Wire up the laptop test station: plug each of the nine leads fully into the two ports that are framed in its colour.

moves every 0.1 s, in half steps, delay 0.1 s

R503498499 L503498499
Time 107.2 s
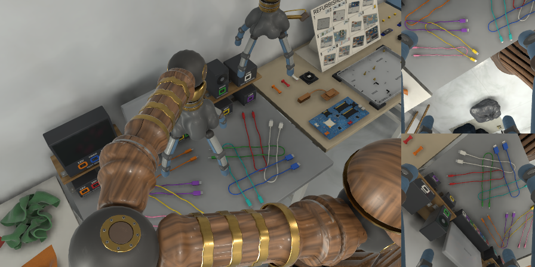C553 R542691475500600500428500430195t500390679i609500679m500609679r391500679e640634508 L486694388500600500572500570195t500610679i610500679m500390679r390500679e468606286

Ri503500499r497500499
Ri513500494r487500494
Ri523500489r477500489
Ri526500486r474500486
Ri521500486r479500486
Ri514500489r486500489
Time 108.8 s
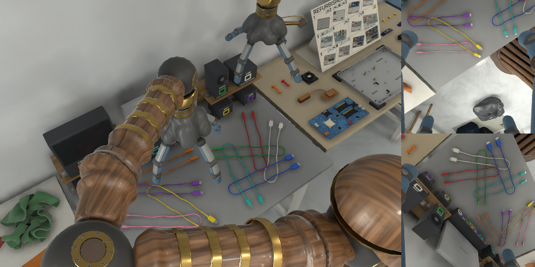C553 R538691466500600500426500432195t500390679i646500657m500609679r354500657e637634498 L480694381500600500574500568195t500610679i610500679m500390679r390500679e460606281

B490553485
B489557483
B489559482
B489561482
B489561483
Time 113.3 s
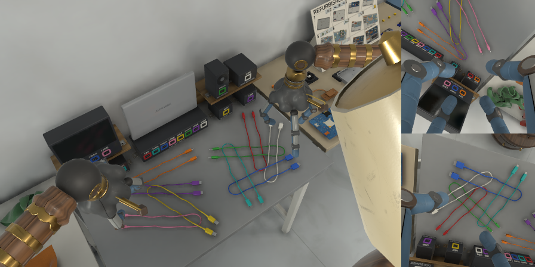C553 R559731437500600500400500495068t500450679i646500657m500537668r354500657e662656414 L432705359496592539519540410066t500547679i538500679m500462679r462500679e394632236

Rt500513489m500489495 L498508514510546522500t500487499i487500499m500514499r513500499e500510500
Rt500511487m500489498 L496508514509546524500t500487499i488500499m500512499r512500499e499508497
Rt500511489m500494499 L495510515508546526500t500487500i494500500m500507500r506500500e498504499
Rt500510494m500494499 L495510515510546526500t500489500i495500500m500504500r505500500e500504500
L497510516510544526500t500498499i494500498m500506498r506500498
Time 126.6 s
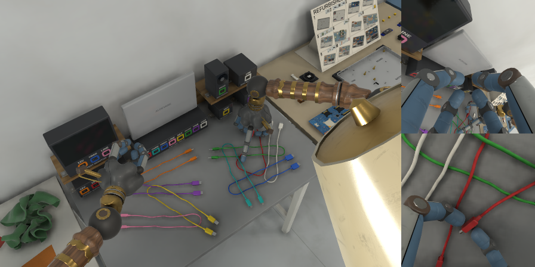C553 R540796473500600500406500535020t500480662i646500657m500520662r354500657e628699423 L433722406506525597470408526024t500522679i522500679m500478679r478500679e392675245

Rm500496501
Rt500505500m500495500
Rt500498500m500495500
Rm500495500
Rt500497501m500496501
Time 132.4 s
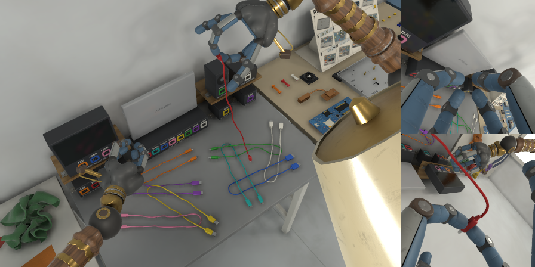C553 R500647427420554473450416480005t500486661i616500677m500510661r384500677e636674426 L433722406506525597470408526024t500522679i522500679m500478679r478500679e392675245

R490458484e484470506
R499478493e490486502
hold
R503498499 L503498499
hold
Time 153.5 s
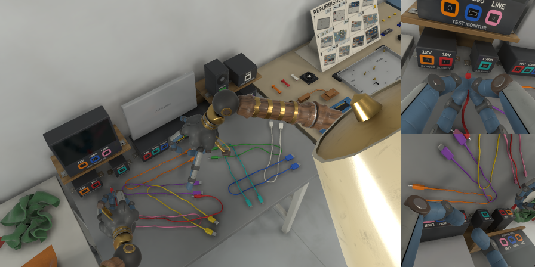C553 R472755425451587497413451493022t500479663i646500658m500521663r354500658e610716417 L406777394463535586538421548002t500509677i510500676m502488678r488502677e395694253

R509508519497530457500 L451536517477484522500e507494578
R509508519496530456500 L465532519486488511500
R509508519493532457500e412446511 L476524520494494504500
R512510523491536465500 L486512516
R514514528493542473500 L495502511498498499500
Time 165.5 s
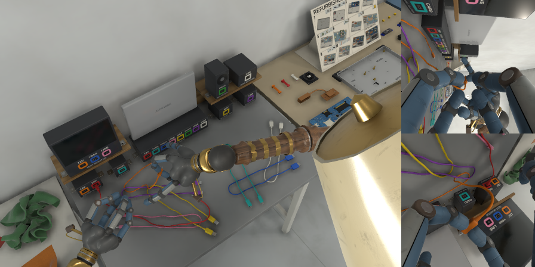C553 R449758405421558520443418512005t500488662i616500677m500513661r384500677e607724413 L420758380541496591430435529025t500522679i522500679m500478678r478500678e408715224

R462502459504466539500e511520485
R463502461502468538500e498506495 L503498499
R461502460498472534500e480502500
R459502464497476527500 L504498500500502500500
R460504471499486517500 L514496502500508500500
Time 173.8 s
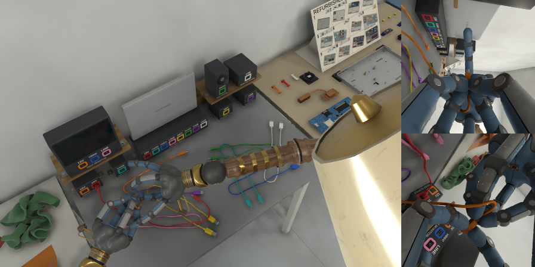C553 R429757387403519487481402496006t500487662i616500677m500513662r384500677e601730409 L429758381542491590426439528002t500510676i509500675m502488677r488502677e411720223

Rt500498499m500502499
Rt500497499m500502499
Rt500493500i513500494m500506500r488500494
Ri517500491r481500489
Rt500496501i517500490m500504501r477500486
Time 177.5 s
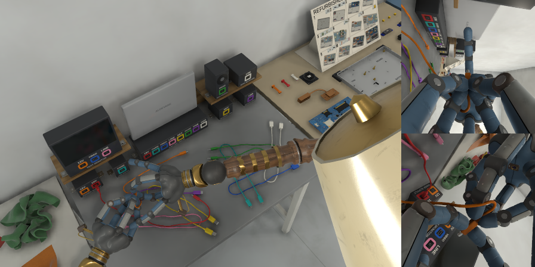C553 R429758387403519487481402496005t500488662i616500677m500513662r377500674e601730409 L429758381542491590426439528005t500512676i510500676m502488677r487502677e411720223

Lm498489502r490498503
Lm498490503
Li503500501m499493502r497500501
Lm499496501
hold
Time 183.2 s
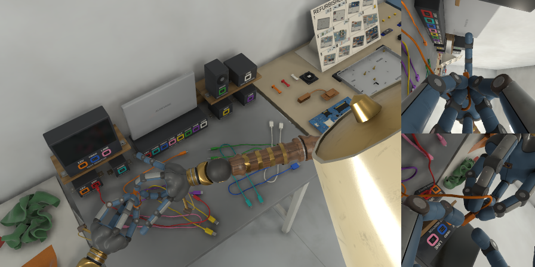C553 R435756388403522487478403496023t500479663i643500660m500521663r360500663e605728410 L427758381545488589425442530007t500513679i513500679m501486680r485501681e410720225

R533488510505500465500r497500497e492400558 L460520502514496528500r506497497e502512521
R534486513507500455500i502500498r497500497e477382560 L455522502514492537500m497505498e502512514
R536484512505500450500e464370556 L453522501509490543500m497505497r507496496e502506505
R538484513507500446500r495500496e453376545 L460520502501486547500e497492492
R538484513507500446500e447394531 L467514500495484546500r508496496
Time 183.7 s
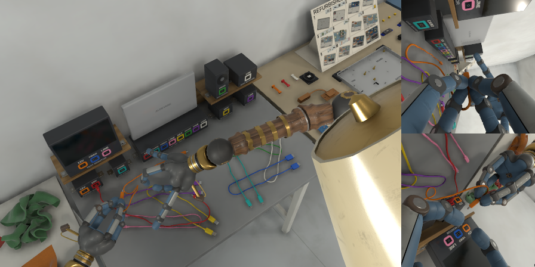C553 R445755392418557490444418492023t500479663i646500657m500521663r363500665e603703423 L414765381542495590447417520006t500513679i513500679m500487680r486501680e411722228

R538484513505500445500r495500496e441392524 L473512501490482546500m497506497r508496496
R539484515505498445500r495500496 L474512504488482547500
R538484517507498446500r496500496 L474514504486482546500m497506496r508495495
R537484519507500446500 L476514505486484546500r509495495
R537484521507500446500r496500496 L476512505488486547500m496507496
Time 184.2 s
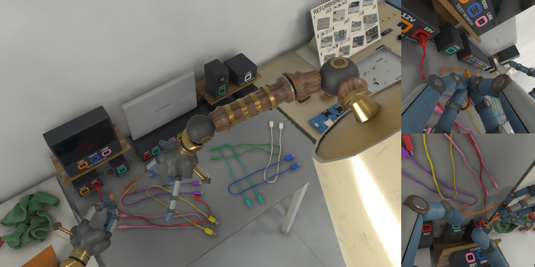C553 R456753397456590495411455488023t500478663i646500657m500521663r357500661e589674429 L405771382524520595485404524006t500513679i513500679m501487679r486501680e409715222

R538484522507500446500e412430482 L475514506488486547500r509495495e491486505
R548484526505500450500e429442481 L477514507485484548500e481470513
R562480532504500458500e457460487 L479514508485486548500
R574480540503500473500e511470500 L481516509484486545500m495508496
R580482542e546478510 L479516512484484545500r510495495
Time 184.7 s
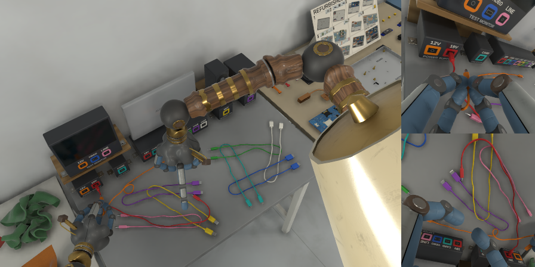C553 R474748406499600500401499487023t500478663i646500657m500521663r358500661e575655426 L396777384495539592527412538006t500512679i513500679m501487679r487501679e403706224

R567484537 L478516514482482545500m495509496r510494495
R546486525 L477516516483480543500r510494494e478474569
R524496511 L477522516484478536500m495509495e486494570
R507498503 L477524518486478531500r511494494e492504571
L478524521491486520500m494509495r511494494
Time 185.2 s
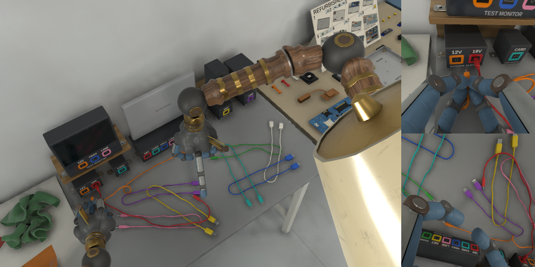C553 R484746412500600500401500487023t500478663i646500657m500521663r357500661e585653428 L388782388464545582548433557006t500512679i513500679m501487679r487501679e399702240

L481520522495492511500
L489510519m494510495r511494494
L494502513r511493493
L499498506r512493493
L501498503
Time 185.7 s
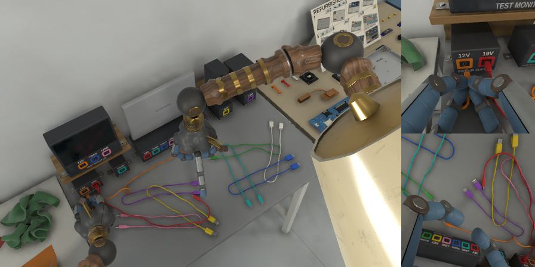C553 R484746412500600500401500487023t500478663i646500657m500521663r357500661e585653428 L384785393459544580549437560006t500512679i513500679m501487679r487501679e398703247

Lm494510494
hold
hold
L498494504498496499500m493511494r513493493
L496492509496492498500r513493492
L495494511496494498500
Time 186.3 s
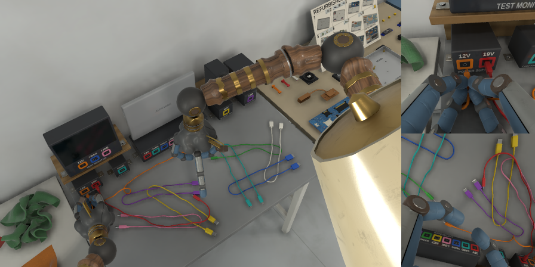C553 R484746412500600500401500487023t500478663i646500657m500521663r357500661e585653428 L383785394457545578547437562006t500512679i513500679m501487679r487501679e398701249

L496496509r513492492
L498496505
L501498503
L502500501r514492492
L501500503
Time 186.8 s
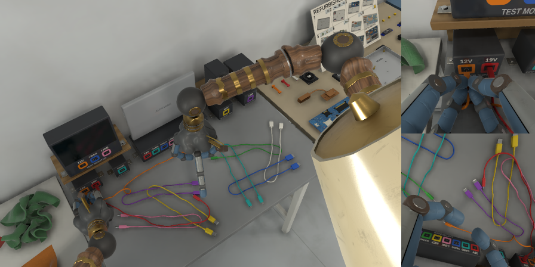C553 R484746412500600500401500487023t500478663i646500657m500521663r357500661e585653428 L382785396456547577545438564006t500512679i513500679m501487679r487501679e397700251

Lm492512493
L501498503r514492491
L499498502
L498498504
L498496504m492512493r515491491
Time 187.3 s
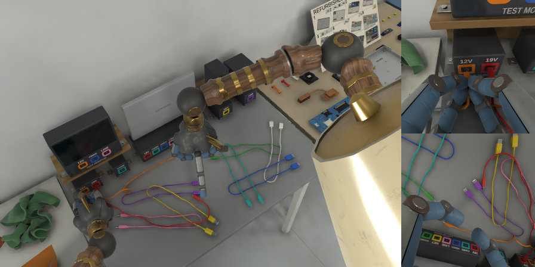C553 R484746412500600500401500487023t500478663i646500657m500521663r357500661e585653428 L382785396456547577545438564005t500512679i513500679m501487679r487501679e397700252

L498496504
hold
L500498504m492513493
hold
Lr516491491
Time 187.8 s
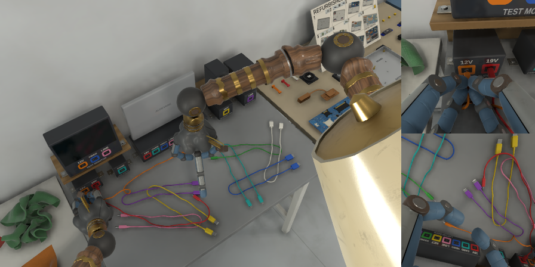C553 R484746412500600500401500487023t500478663i646500657m500521663r357500661e585653428 L382785396456547577545438564006t500512679i513500679m500487679r487501679e397700252

Lm491513493
L498496505
L495496511
L494496513
L492496512r517490490
L491498516m492514492
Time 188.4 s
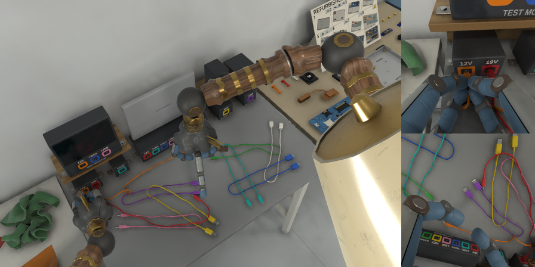C553 R484746412500600500401500487023t500478663i646500657m500521663r357500661e585653428 L381785397457547577545438564006t500512679i513500679m500487679r487500679e397700254

L490498517r518491490
L491498516
L491496516
Lm491515492
Lr519490489
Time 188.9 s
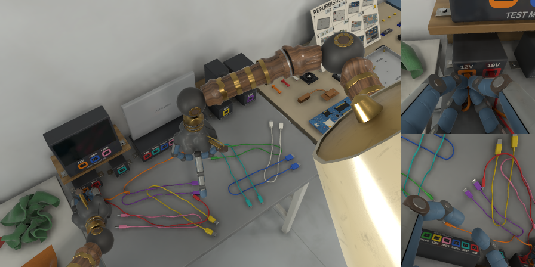C553 R484746412500600500401500487023t500478663i646500657m500521663r357500661e585653428 L380785399457548577545438564006t500512679i513500679m500487679r486500680e397699255

L498496504
L503496497
L504496495r520490488
L506496496m491516491r520490488
L506496496
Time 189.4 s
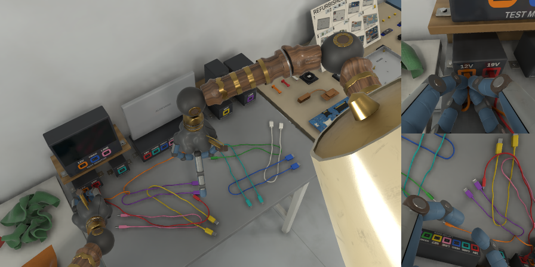C553 R484746413500600500401500487023t500478663i646500657m500521663r357500661e585653428 L380785398456547577545438564006t500512679i513500679m500487680r486500680e397700254

Lr521490488
Lr521490487
Lm491516490
Lt500496500i496500500m494510495r513494493
L503498499t500494499i494500499m498504498r506498497
Lt500494499i493500499m499502499r503499498
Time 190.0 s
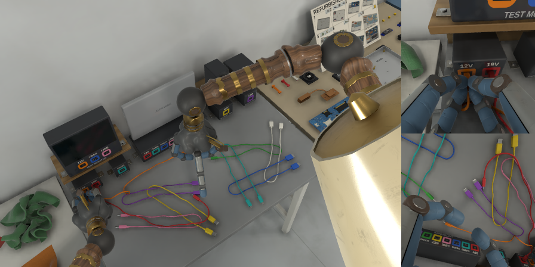C553 R484746413500600500401500487023t500478663i646500657m500521663r357500661e585653428 L381785398456547577546438564006t500512680i513500680m501487680r487500680e397700254

L503498499t500499499i491500501
L502498501t500501498i495501500r502499498
L501498503495500498500t500506498i506501496m498497498r497499497
L498498504491500496500t500511499i515500494m498491498r490499497
L500496504488500492500t500512500i526500494m498486497r487499497
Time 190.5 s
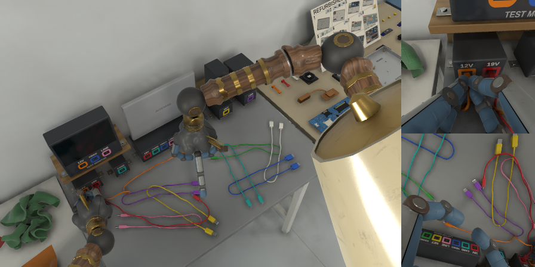C553 R484746412500600500401500487023t500478663i646500657m500521663r357500661e585653428 L380785398457549576545439565011t500515679i511500682m500484679r484501679e396696257

L501494503486500492500t500509500i520500497m499489499r487499498
L501494503488500492500i506500501m500495501r489500500
L501494503488500492500i497500502e494460532
L500492500492500494500m501501501
L503490497495500498500i497500500r499501502
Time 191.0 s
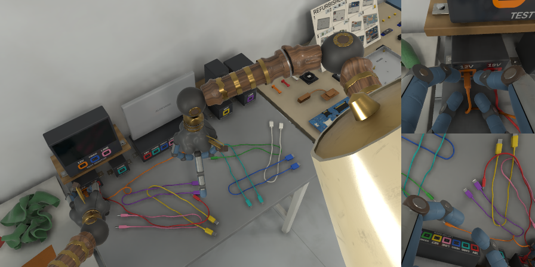C553 R484746412500600500401500487023t500478663i646500657m500521663r357500661e585653428 L380785399461559570541443571033t500526679i529500679m499473678r470499677e394686263

L505484494r501501502
L509478489498500499500r503501502
L516472483r505500501
L522464479502500496500r505500500
L534456478509500489500
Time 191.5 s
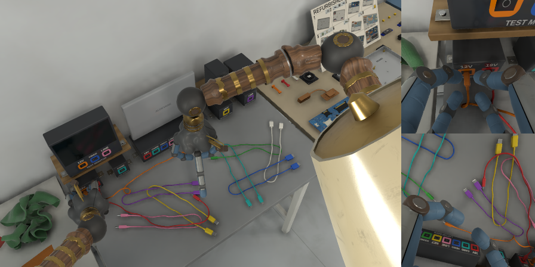C553 R484746412500600500401500487023t500478663i646500657m500521663r357500661e585653428 L382781397462562569540444573032t500526679i526500679m500474679r471500679e393679262

L540450479518498480500t500497500i497500500m500502500r503500500
L543448482525500469500t500498499i497500499m500502499r503500499
L547450488527500464500t500493497i489500495m500511495r511500495
L549450494528500462500t500499500i499500500m500501500r501500500
L549448498528502462500t500495498i492500496m500507497r508500496
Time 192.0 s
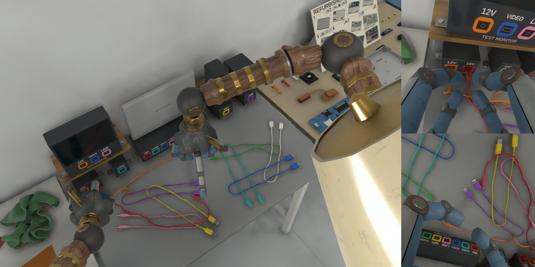C553 R484746412500600500401500487023t500478663i646500657m500521663r357500661e585653428 L394766392476555580521423560022t500521677i520500676m500480676r480500677e394684241

L548450500528502462500t500490495i486500492m500513493r515500492
L550454501526502461500t500501501i501500501m500499501r499500501
L549456502527504460500t500498499i497500499m500504499r503500499
L544460504527504460500t500507504i510500506m500491506r490500506
L538466504524504462500
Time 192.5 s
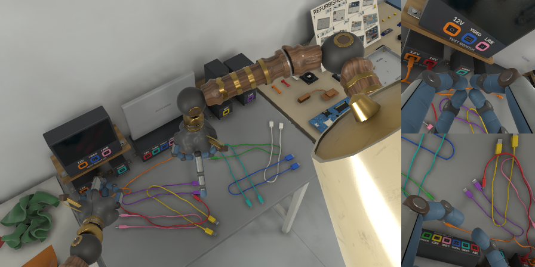C553 R484746412500600500401500487023t500478663i646500657m500521663r357500661e585653428 L406754393493540591493409540015t500518676i515500675m500484675r484500675e398696229

L531472503520504470500
L529476504514504478500
L524482504508504486500m500499500
L516488503505502494500
hold
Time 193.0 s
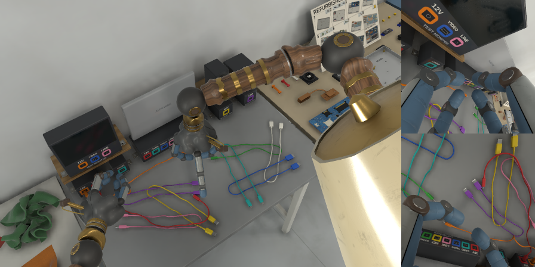C553 R484746412500600500401500487023t500478663i646500657m500521663r357500661e585653428 L415746394505526596470408526025t500522679i522500678m500478679r478500679e403706224

hold
hold
B500501500
B500508500
B501520500
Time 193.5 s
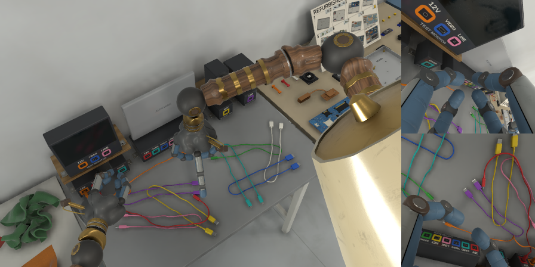C553 R484746412500600500401500487023t500478663i646500657m500521663r357500661e584653428 L415746394505525597470408525025t500522679i522500678m500478679r478500679e403707223

B502527500
B502522500
B501510501
hold
hold
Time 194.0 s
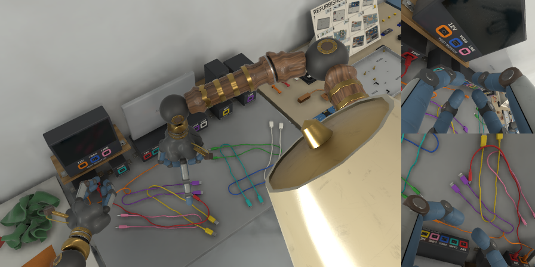C553 R473746406501600501401501486023t500479663i646500657m500521663r357500661e576653423 L404747388505525597469408525025t500522679i522500679m500478679r478500679e395707219

hold
hold
hold
hold
hold
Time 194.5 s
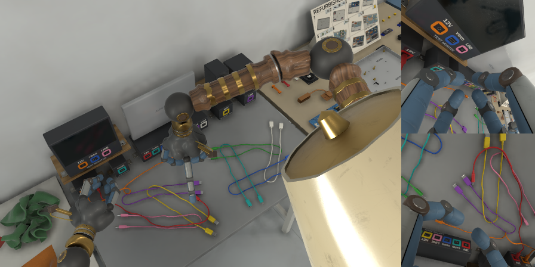C553 R476746408500600500401500486023t500478663i646500657m500521663r357500661e577653424 L407746389505525597470408525025t500522679i522500679m500478679r478500679e396707219

hold
hold
R509498504497494501500m500499500r497500497
R511500509494488499500t500501500r495500496 L501498498
R516514518490480498500
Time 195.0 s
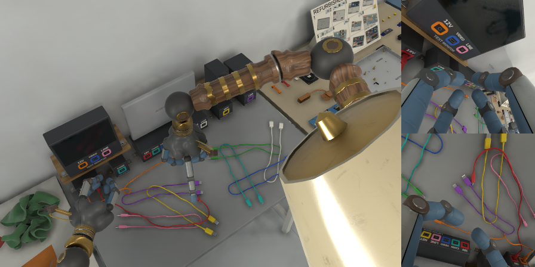C553 R476746408500600499401500483023t500479663i646500657m500521663r358500661e577653424 L407746389505525597470408525025t500522679i522500679m500478679r478500679e396707219

R522532523488472497500r496500496
R526550529486470496500r499500499
R526562536486468496500e497550501
R522572538487468494500e486552498
R517576536489472495500e476554496
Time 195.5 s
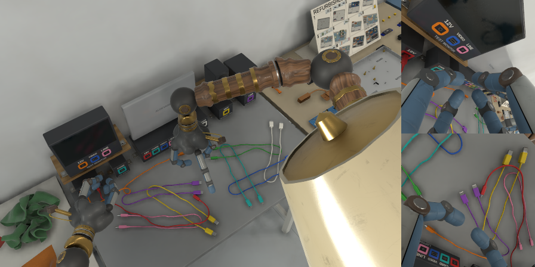C553 R482761417507599486411500454021t500479663i646500657m500520663r354500657e579666425 L407746389505525597470408525025t500522679i522500679m500478679r478500679e395707219

R508574532493480497500e475552493
R503566528497488497500e471544491
R500552520e473534492
R499536513
R499518506502500501500
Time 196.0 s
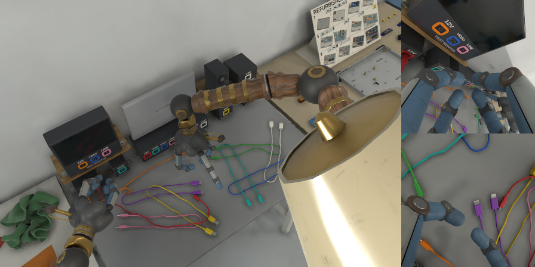C553 R483777424512598482416500445021t500479663i646500657m500520663r354500657e574676423 L406746389505525597470408525025t500522679i522500679m500478679r478500679e396707219

R502504501
hold
hold
R503518497
R503538497
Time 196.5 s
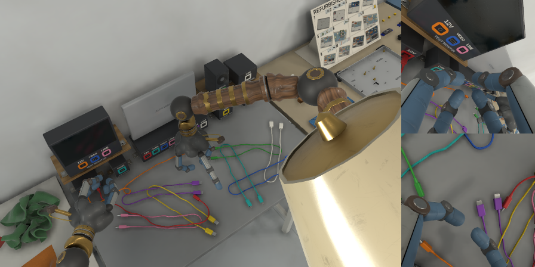C553 R483779424511598483417500445021t500479663i646500657m500520663r354500657e573677423 L407746389505525597470408525025t500522679i522500679m500478679r478500679e396707219

R503542497
R503534499e487518494
R503526499
R503516499
R504506495
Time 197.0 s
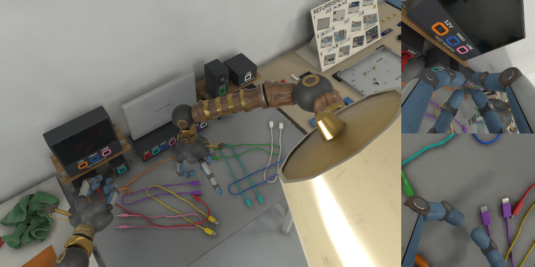C553 R483789424512598483417500445021t500479663i646500657m500520663r354500657e572683422 L407746389505525597470408525025t500522679i522500679m500478679r478500679e396707219

R508500493
R515498481
R522498470
R525498465
R525498465e516500503
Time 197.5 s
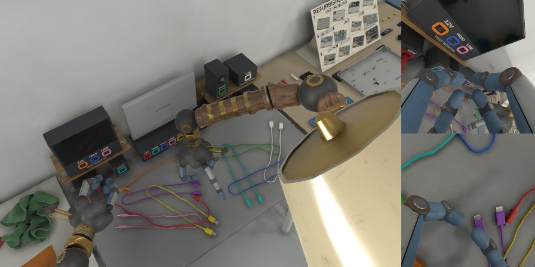C553 R487789418511598483417500445021t500479663i646500657m500520663r354500657e577683422 L407746389505525597470408525025t500522679i522500679m500478679r478500679e396707219

R525498465e516496503
R524498467e514500502
R525500465e514500502
R524500467
R515496481
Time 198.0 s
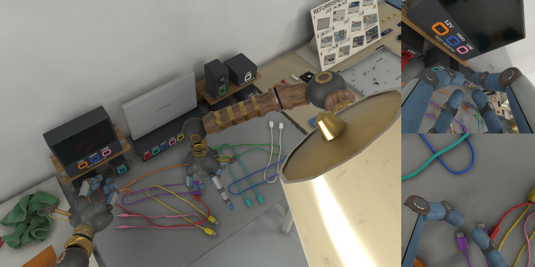C553 R492789410511598483416500445021t500479663i646500657m500520663r354500657e581682423 L407746389505525597470408525025t500522679i522500679m500478679r478500679e396707219

R504490495
R498474505
R495458511
R497452512500502500500
R498456510499508502500e503474503
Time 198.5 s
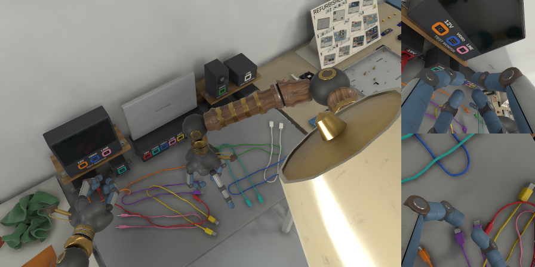C553 R492783410511598483416500445021t500479663i646500657m500520663r354500657e583679424 L406746389505525597470408525025t500522679i522500679m500478679r478500679e396707219

R497464512501522503500e507478503
R496472518504536502500
R495476520505544502500
R495480522505548502500
R495484522505550502500e508492501
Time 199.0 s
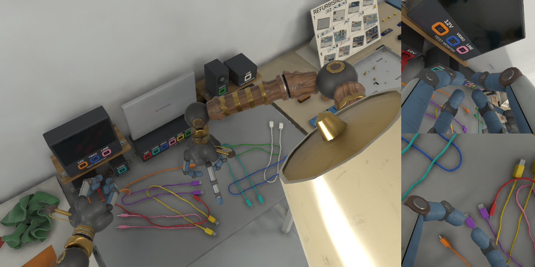C553 R490774414504599484404500472021t500479663i646500657m500520663r354500657e587674425 L407746389505525597470408525025t500522679i522500679m500478679r478500679e396707219

R494488524506550501500e502492501
R491490525506550501500e502492501
R491490525506550501500
R492492527504548500500
R492494527504548500500
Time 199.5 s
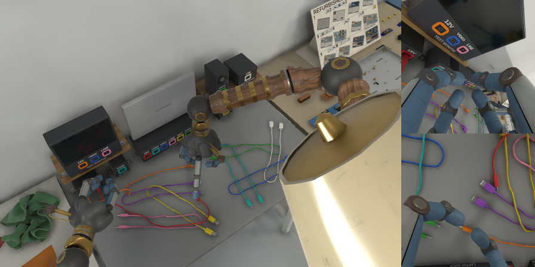C553 R487771421498599489402500521021t500479663i646500657m500520663r354500657e589671425 L406746389505525597470408525025t500522679i522500679m500478679r478500679e395707219

R492498527505550498500e489492500
R490500526506550496500
R489502524506550496500 L503498499
R489502524505550498500
R492504523505550498500e481502498
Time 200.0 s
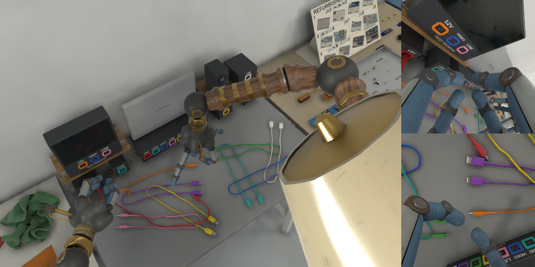C553 R484772429497600495424501565021t500479663i646500657m500520663r354500657e586670425 L407746389505525597470408525025t500522679i522500679m500478679r478500679e395707219

R495508522506548496500e475500497
R493510521504544495500e471508496
R494514519502536496500e476512496
R494522517503524499500e473516497
R497526512503512499500
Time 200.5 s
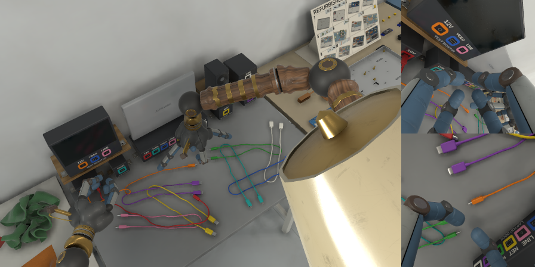C553 R481775436500600499456500590021t500479663i646500657m500520663r354500657e581671425 L407746389505525597470408525025t500522679i522500679m500478679r478500679e396707219

R501516507
hold
hold
hold
hold
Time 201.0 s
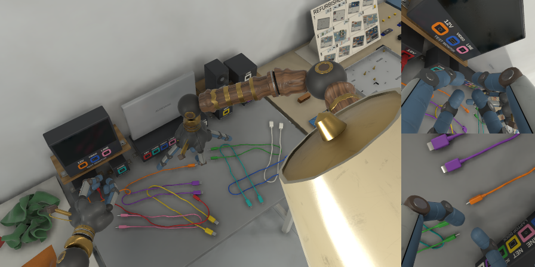C553 R481778437500600500459500591021t500479663i646500657m500520663r354500657e579673424 L407746389505525597470408525025t500522679i522500679m500478679r478500679e396707219

hold
R501498498
R501498498
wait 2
R497506497500510500500
R494512495500522500500
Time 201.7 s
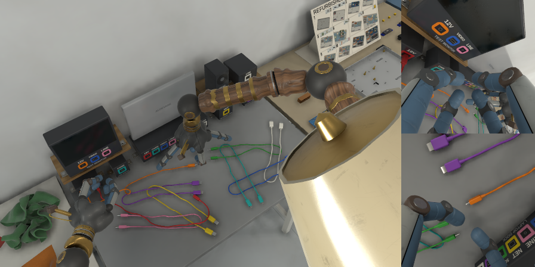C553 R480778437500600500460500592021t500479663i646500657m500520663r354500657e579673424 L407746389505525597470408525025t500522679i522500679m500478679r478500679e396707219

R492514494500526500500
R491514496500524500500
R491514496499524502500e485510495
R494516495499524502500
R495532496500514500500
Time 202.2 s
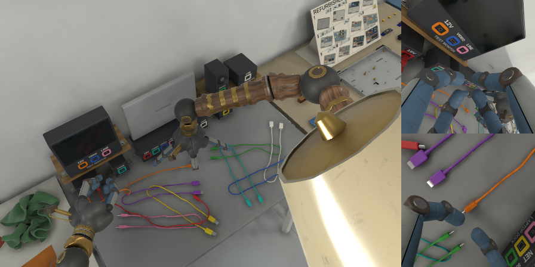C553 R477783435500600499485501599021t500479663i646500657m500520663r354500657e575676423 L407746389505525597470408525025t500522679i522500679m500478679r478500679e396707219

R497550497
R499550497502500501500
R503538499
R503524499e489514495
R503514499
